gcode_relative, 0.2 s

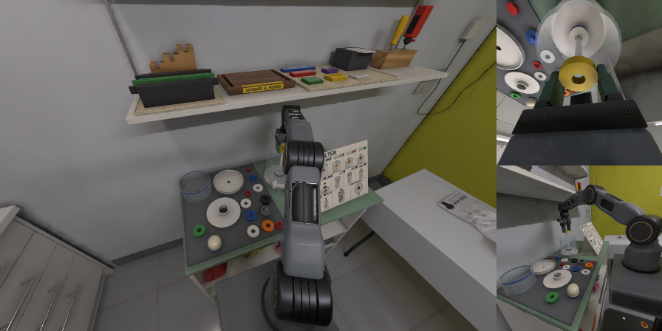R 598 -262 235, 0 0 -100, -18 -98 0, 55. Base. Camera 18 138 745, 69 -25 -68, -33 -94 0

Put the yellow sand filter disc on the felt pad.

G91 G1 X0.0 Y-0.1 Z-2.1 A0.0 B0.0 C0.0 S44.7
